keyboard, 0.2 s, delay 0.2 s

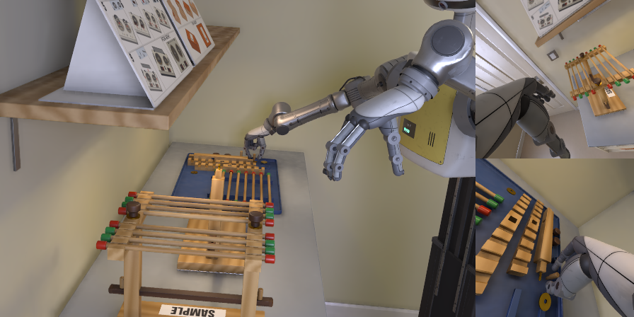R 117 718 2239, 6 98 16, -92 0 39, 13, tips 15 31 134, 16 72 135, 7 47 80, -11 43 71. L 233 294 889, 0 100 0, 97 0 26, 104, tips 9 10 133, 25 -112 135, 6 -113 135, -11 -113 131. Base. Camera 755, 2 31 95, 100 -6 0

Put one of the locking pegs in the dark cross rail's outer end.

R> x5 thumb 0 1 0 index 0 -2 0
